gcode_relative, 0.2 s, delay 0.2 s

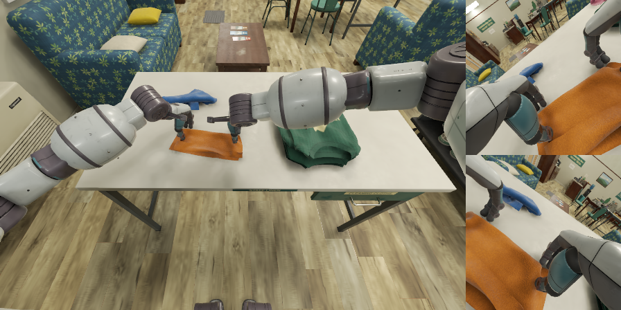R 712 -9 828, -5 0 -100, 100 -1 -5, 32, tips 22 32 153, 30 85 155, 6 84 155. L 737 204 830, -4 1 -100, -98 22 4, 50, tips 21 -23 153, 30 -93 155, 6 -93 155. Base. Head 0 55. Camera 192 0 1423, 57 0 -82, 0 -100 0

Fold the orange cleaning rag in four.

T1 G91 G1 X0.0 Y0.0 Z0.0 A0.0 B0.0 C0.0 S32.7
T2 G91 G1 X0.0 Y0.1 Z-2.2 A0.0 B0.0 C0.0 S49.6
